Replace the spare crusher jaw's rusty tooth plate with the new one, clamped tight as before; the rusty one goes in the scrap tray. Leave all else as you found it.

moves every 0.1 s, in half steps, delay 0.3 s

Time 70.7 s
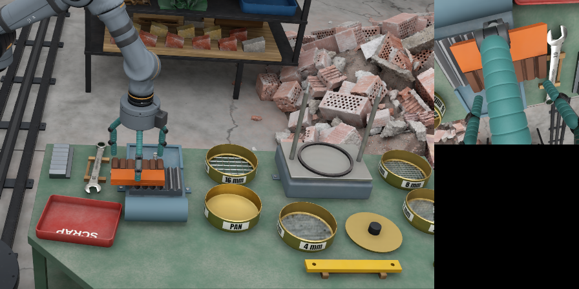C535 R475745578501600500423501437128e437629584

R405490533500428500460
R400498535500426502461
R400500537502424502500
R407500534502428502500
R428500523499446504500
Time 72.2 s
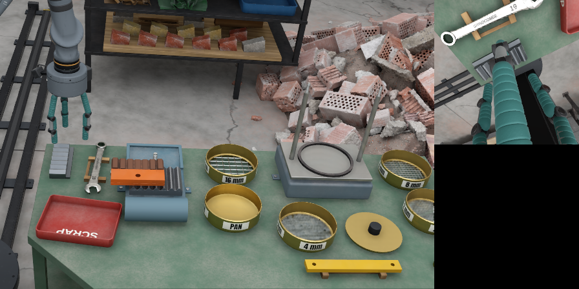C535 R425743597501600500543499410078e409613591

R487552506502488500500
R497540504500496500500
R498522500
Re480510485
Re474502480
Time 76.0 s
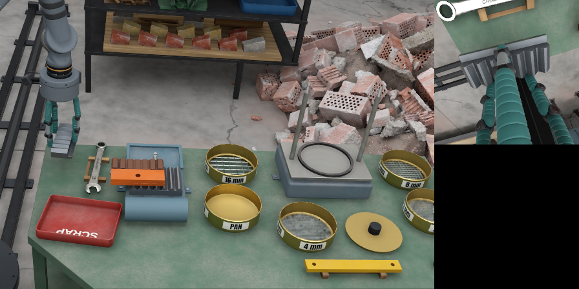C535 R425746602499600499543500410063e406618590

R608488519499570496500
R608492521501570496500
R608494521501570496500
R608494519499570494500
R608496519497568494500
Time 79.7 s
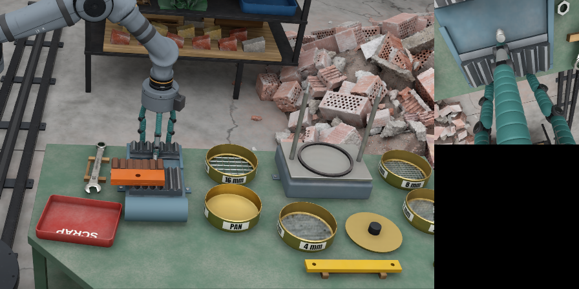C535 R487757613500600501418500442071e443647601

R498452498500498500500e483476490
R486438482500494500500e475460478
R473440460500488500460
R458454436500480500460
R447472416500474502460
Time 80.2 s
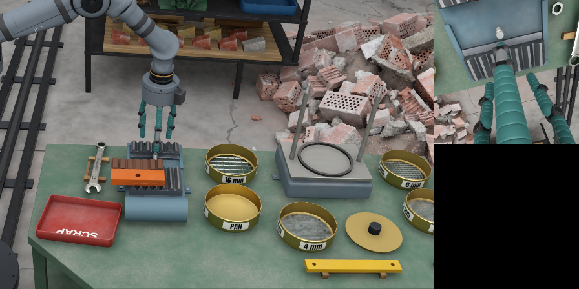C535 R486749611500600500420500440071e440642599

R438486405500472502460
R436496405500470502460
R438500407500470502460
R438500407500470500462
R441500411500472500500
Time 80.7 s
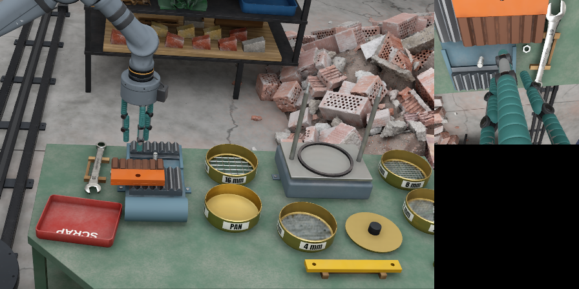C535 R472742589500600500436500423037e428629583

R448500422500476502500
R463508445500484502500
R478514467500490502500
R490510486
hold
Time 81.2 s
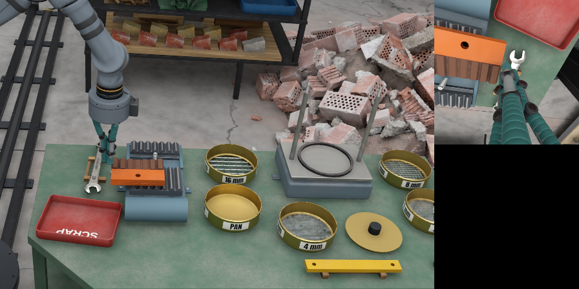C535 R457742567501600500456501410002e419624568

R500500500
hold
R502504500
R504518501500498500500
R506534501
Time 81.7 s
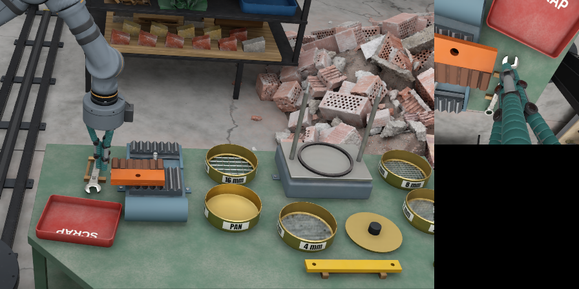C535 R456744565500600500458500409002e419624567

R506534501
R510526499
R520512501
R532504504
R544500506
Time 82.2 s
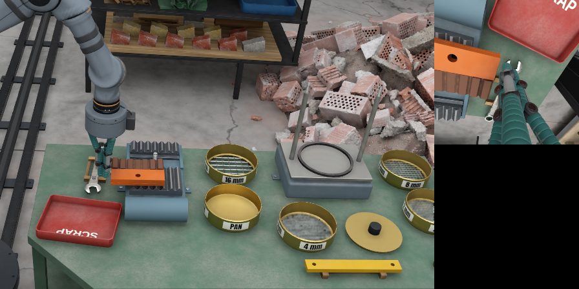C535 R457751565500600500459500409001e423629567

R544500504
R546500504
R544498504
R544498504
R542500506
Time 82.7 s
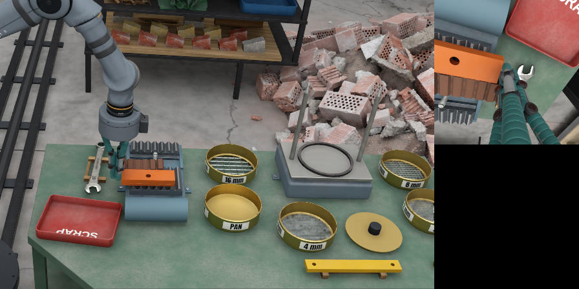C535 R467751567499600500459500409001e429634568

R540502505
R536500503
R524500501
hold
R496494499
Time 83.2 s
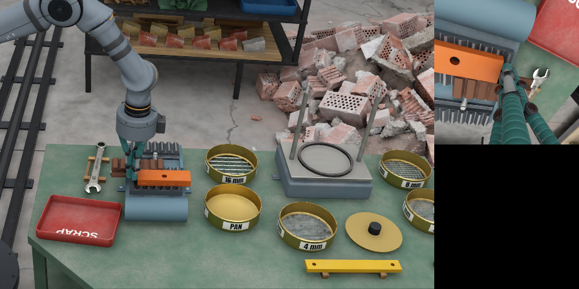C535 R477751568499600500459500409001e434638570

R490488501
R494478499500498500500
R506470499500492500540
R534476501500476500540
R560486502502460502540
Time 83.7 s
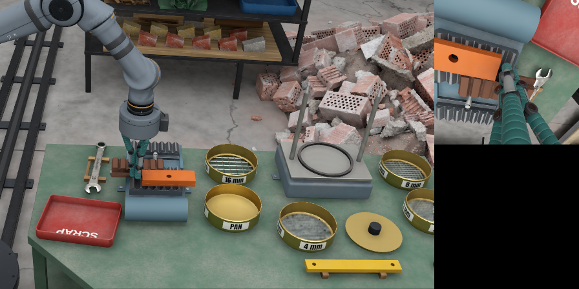C535 R477748567501600500459500409001e433636570

R574492502500450502540
R578494503500448500540
R564494503500456498540
R546496500500468498540
R526496500500482498500
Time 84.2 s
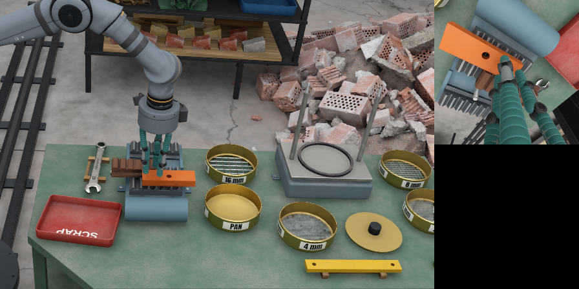C535 R493744568499600500495500400036e441644572

hold
R500500500
hold
R500504500
R500516498
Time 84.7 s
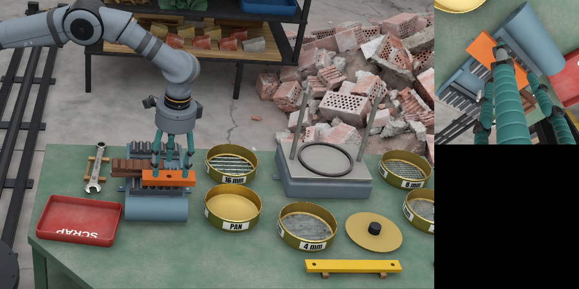C535 R499743568500600500510500401076e444649573

R499528496
R501530496
R500524500
hold
R500502500
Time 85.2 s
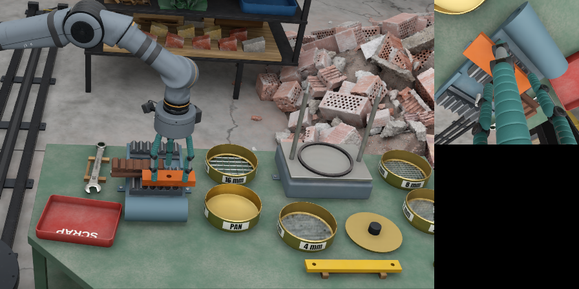C535 R499748567500600500510500401076e445651573

hold
R500500500500502500477
hold
hold
hold
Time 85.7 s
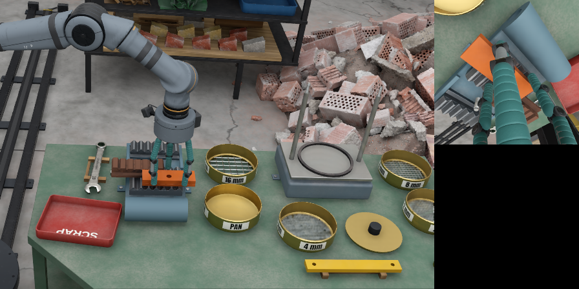C535 R499750567500600500509500400075e445652573

hold
hold
hold
hold
hold
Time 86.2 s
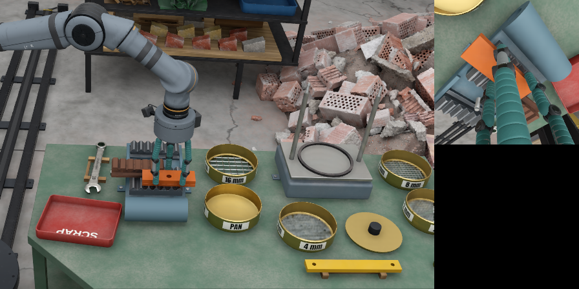C535 R499750567500600500509500400064e445652573

hold
R500478498
R500456502
R496448518e487470508
R485454536e484468516
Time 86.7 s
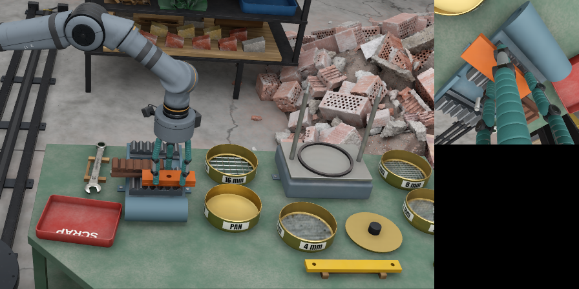C535 R499749567500600500509500400063e445651573

R478472558
R472488575
R466496584
R467496582
R472502571
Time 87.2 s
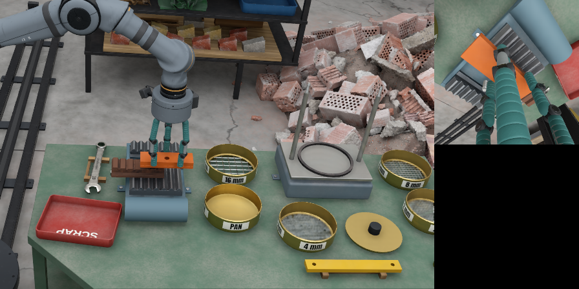C535 R495740579500600500509500400063e440642579

R479510554
R486522530
R495528509
R498516500
R500502498
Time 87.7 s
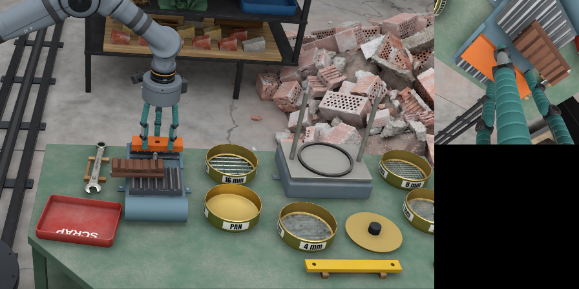C535 R488744596500600500509500400063e438639588

hold
hold
hold
R500500500
R500504500
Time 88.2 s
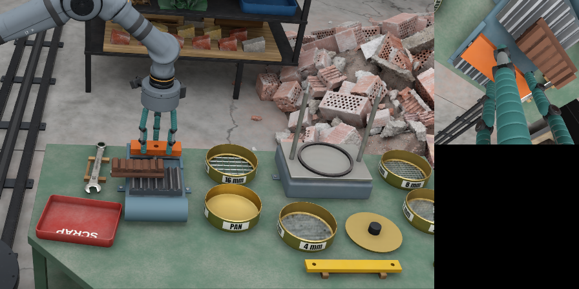C535 R488746596500600500509500400063e439641588

R500506500
R498506500
R498506500
R498506500
R500506500
R500508500
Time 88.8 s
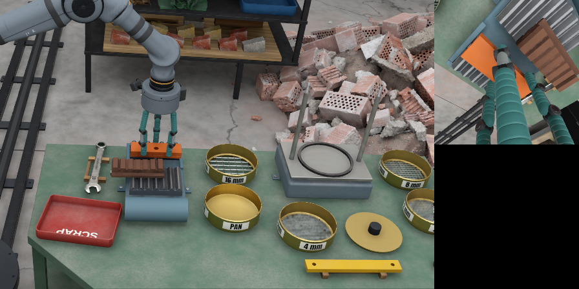C535 R488749596500600500509500400063e440643588

R500506500504500501500
R500506500510500503500
R498506498514500504500
R498506498516500504500
R498504498516500504500
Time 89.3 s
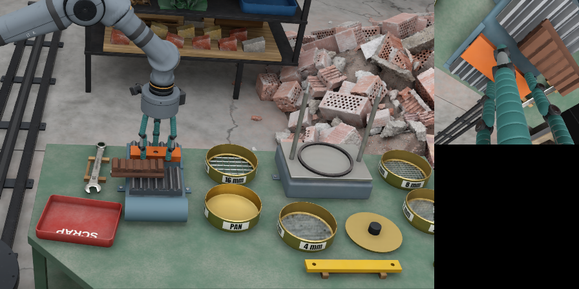C535 R488752596499600502509502400063e441645587

R500502498510500503500
R502500500
R504498501500500498500
R502498500501500496500
R500498500501500494500
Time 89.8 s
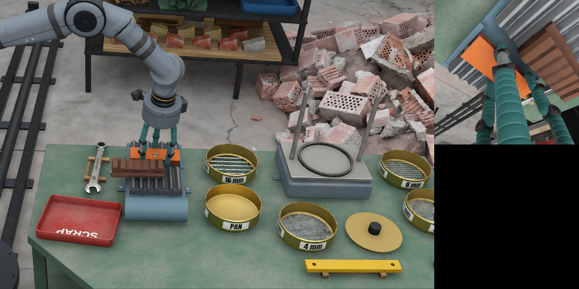C535 R488754595495599514509514401063e443649582

hold
R500498500500500498500
R500498500500500498510
R500502502500500498507
hold
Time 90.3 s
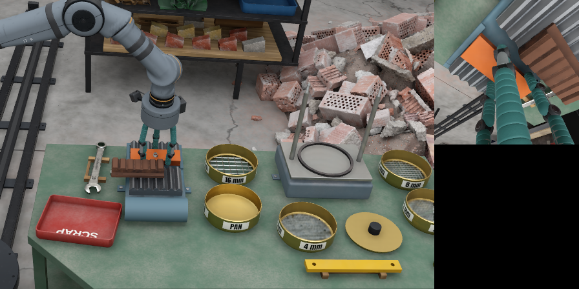C535 R488755595498599514510514401063e442648582

hold
hold
hold
R500476500
R500450498500504502500
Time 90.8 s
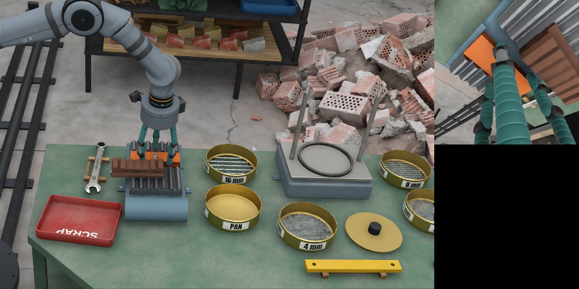C535 R488755596499599514510514401070e441647582

R495430491497516504500
R486430484495532503507
R476452470491560507500e467456489
R467478459487584508500e471470488
R464494455485596508500
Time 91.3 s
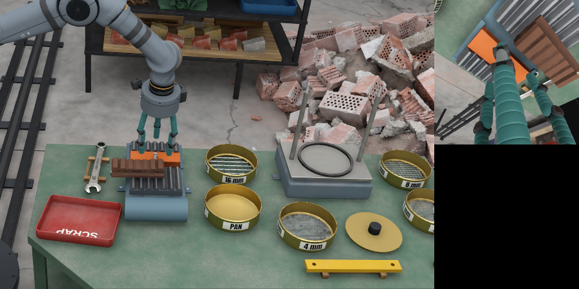C535 R487742594500599513497513401070e437638581

R465500457485592504500
R472500466490574503500
R481500477494550501500
R490500486496526501500
hold
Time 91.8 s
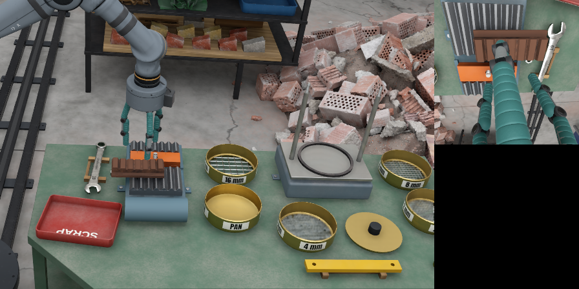C535 R478739583501600502426501432077e430631579

hold
hold
R502520502
R502538502
R502544502
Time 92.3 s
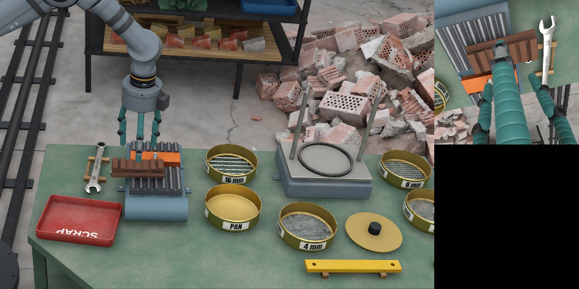C535 R477739581500600500419500441077e430630578

R502540502
R500532502
R500526500
R500514500
hold
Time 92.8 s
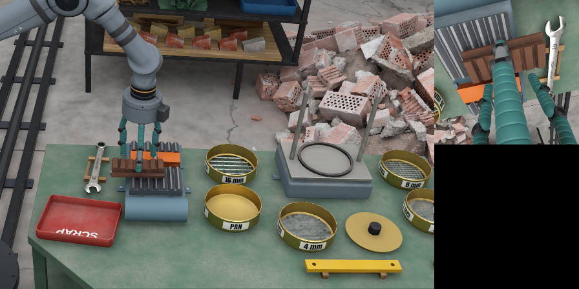C535 R477749582500600500419500441077e434636579

hold
R498500500500500500476
R500500500
hold
hold
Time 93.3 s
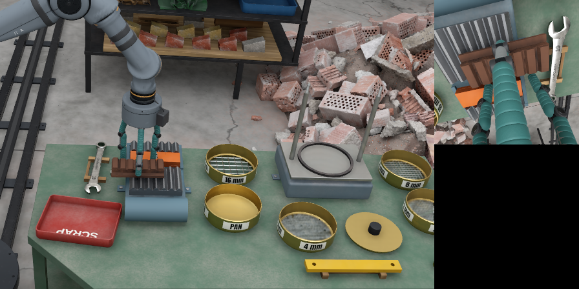C535 R477751582500600500419500441077e435637579

hold
hold
hold
hold
hold
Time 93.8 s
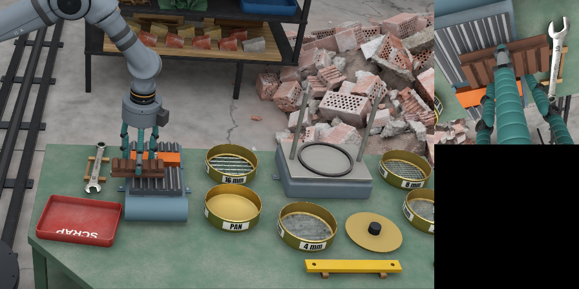C535 R477751582500600500419500441063e435637579

hold
R498482498
R495466493500502500500
R481462473500504498500
R460466450500506498500
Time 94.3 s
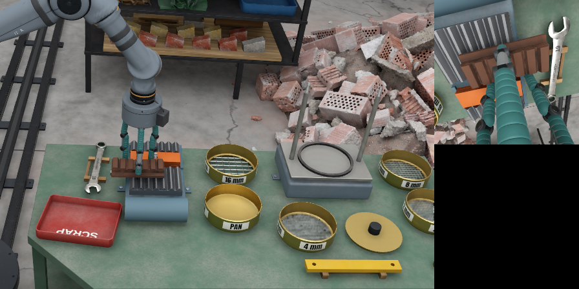C535 R477749582499600500419500441063e434636579

R442478425500510500500
R433486414500510502500
R427492411500510502500
R427494411498512502500
R429504412498512502500
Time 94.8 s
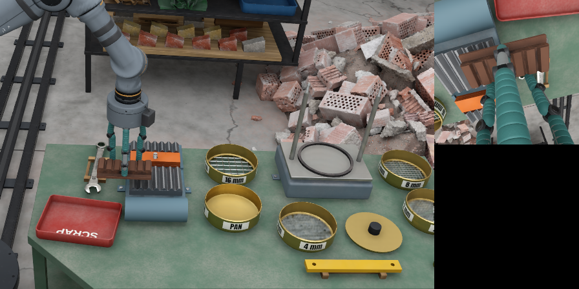C535 R466745567501600501416501446063e425628568

R438518421498510502500
R453540443
R474556468500504502500e512540469
R489562488
R498558498498500500500
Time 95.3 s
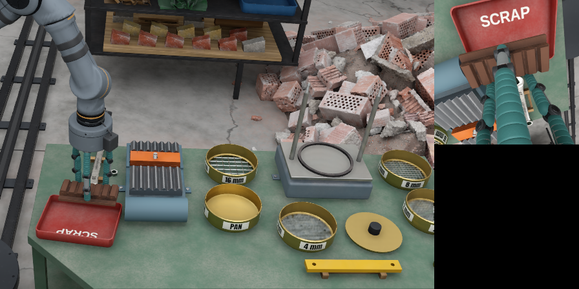C535 R448751545500600500411500454063e417628553

R500542502
R500532502498500500511
R498514500
hold
hold
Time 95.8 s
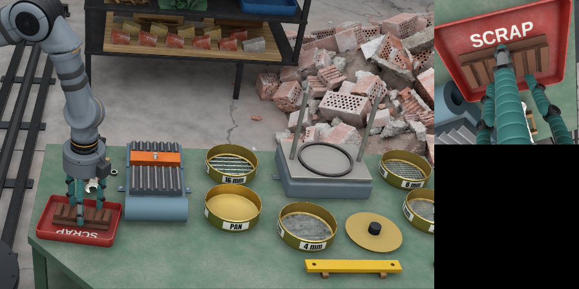C535 R447767544500600500411500455065e423639550

hold
hold
hold
R500480500
R502458502
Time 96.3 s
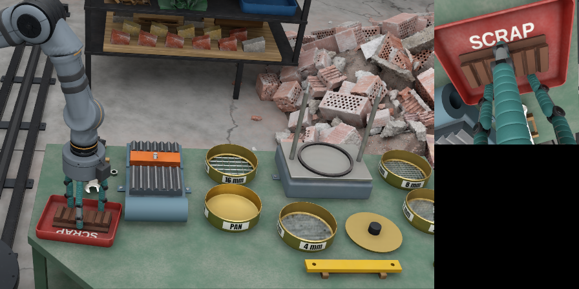C535 R447766544500600500411500455074e423639550

R502442512500496500500
R504438527500490500460
R513448552500480500460
R520464577500472502460
R526480592500466502460
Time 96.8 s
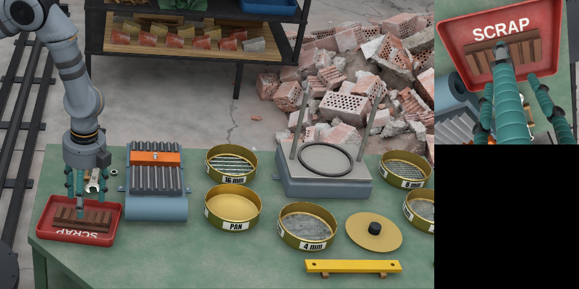C535 R448755546501600500412500452072e419630553

R527492599500464502500
R527496601502464500500
R525500598502464500500
R525504598500466500500
R524508592500468500500e516516561
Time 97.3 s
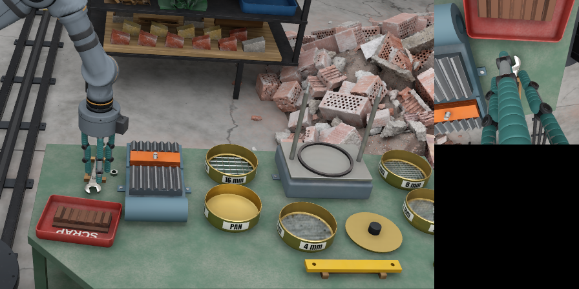C535 R454749571500600499431500427032e422627571

R519520571502474500500
R512534546502482500500
R507538523502492498500
R503534508
R498520498
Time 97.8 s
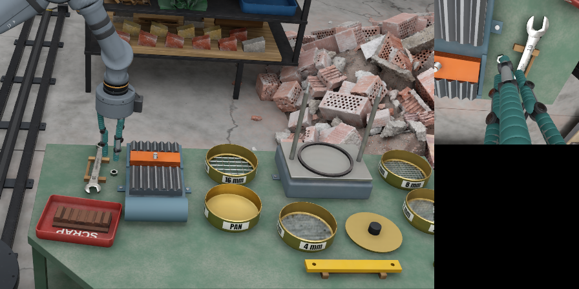C535 R460754592499600499453499412026e428632586

R500506498
R500500500500500500500
hold
R500500500
R500504500
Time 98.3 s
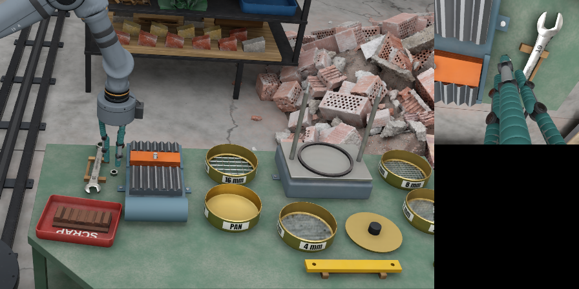C535 R460758593500600500454500411026e430635586

R500518500
R500532500
R500538500
R500538500
R498530500
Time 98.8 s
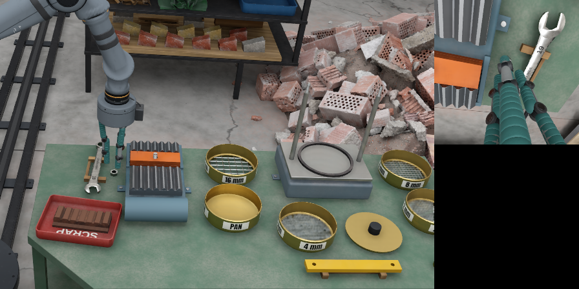C535 R460762594500600500454500411026e432638587

R500522500
hold
R500504500
hold
R498500500500500500487
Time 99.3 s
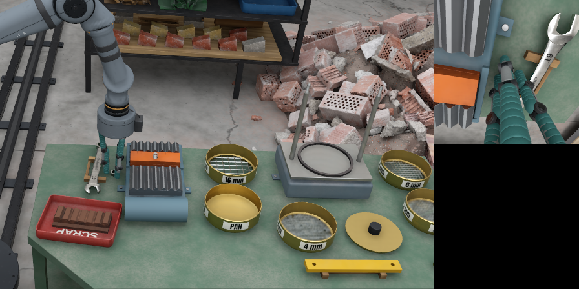C535 R460769594500600500454500411026e435643588

R500498500
hold
hold
hold
hold
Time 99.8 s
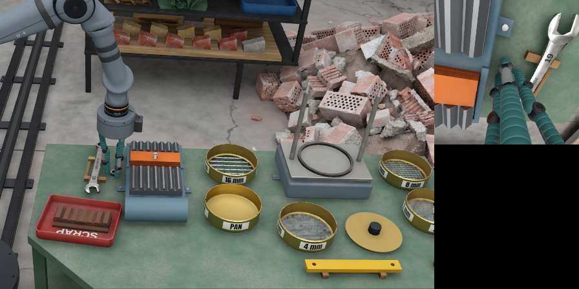C535 R460769594500600500454500411018e434643588

R500500500500500500494
hold
hold
hold
hold
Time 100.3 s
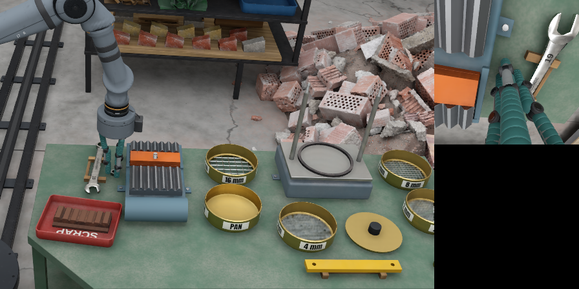C535 R460769594500600500454500411017e434643588

R500476500
R500448500
R500424500500496500500
R504412501500488500500
R514418502500460502500
R524432503500430502500
R533458507500408502500
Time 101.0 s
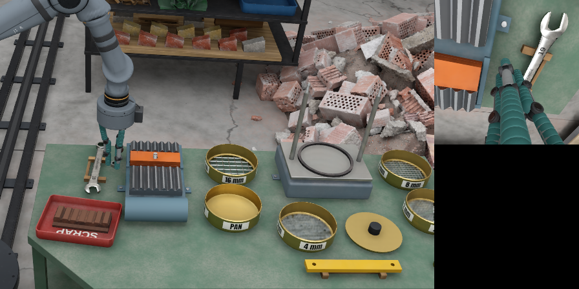C535 R460757594501600500456500410017e428632586

R537478507500396502500
R540492505500392500500
R540498505502390500500
R538500505502390500500
R537502507500390498500
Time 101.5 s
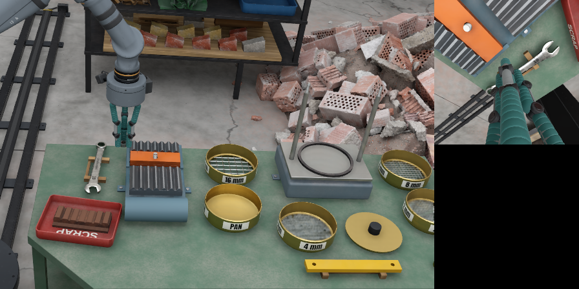C535 R468743595500600500530500405017e428629586

R540502505500390498500e516526502
R540500505500390500500
R538500505502390500500
R537502507502392498500
R533504507500402498500
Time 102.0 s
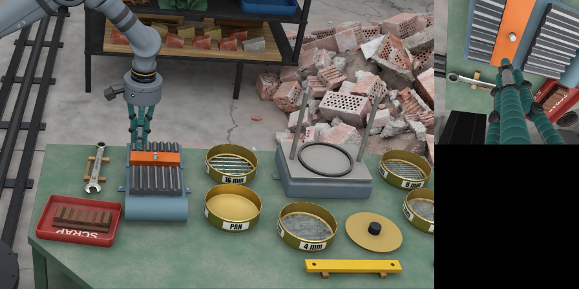C535 R480743596500600499599500488017e433635588

R528508504500418498500
R518518502500446500500
R510526499500472500500
R504520501500488498500
hold
